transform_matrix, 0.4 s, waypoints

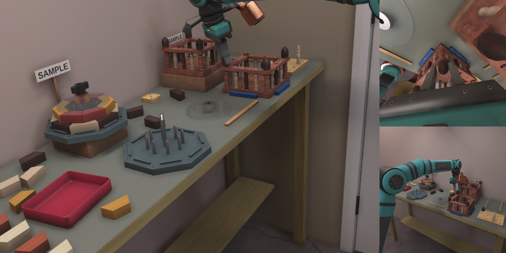R 823 75 973, -8 -23 -97, 94 -34 0, 30. Camera -127 950 1324, 73 -55 -41, -63 -77 -9
matrix: 0.334 0.939 -0.081 0.823 0.910 -0.344 -0.233 0.075 -0.247 0.004 -0.969 0.973; gripper: 0.030

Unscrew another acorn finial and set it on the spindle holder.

matrix: 0.039 0.999 -0.006 0.824 0.970 -0.039 -0.240 0.075 -0.240 0.003 -0.971 0.973; gripper: 0.000
